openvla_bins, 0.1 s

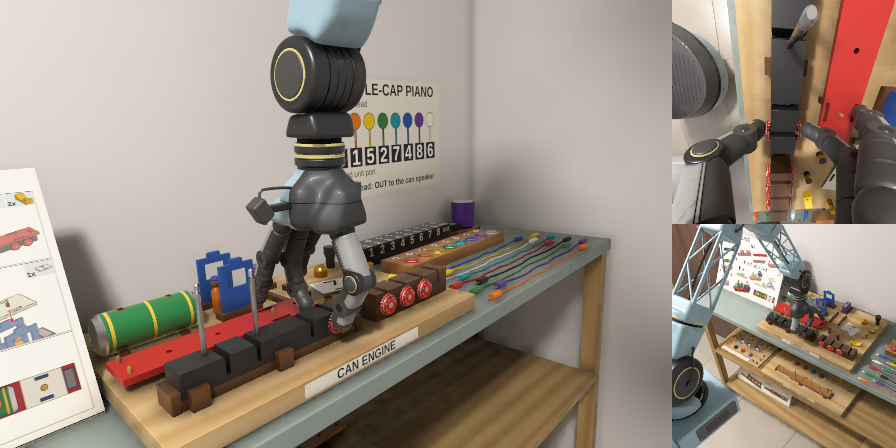R -17 103 576, 1 97 24, -69 -17 71, 45, tips 0 -36 175, 30 97 176, 0 33 177, -30 97 176. Camera 280, -6 -98 -19

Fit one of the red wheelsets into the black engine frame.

128 129 128 128 128 128 51 128 128 128 128 128 128 128 128 128 128 128 128
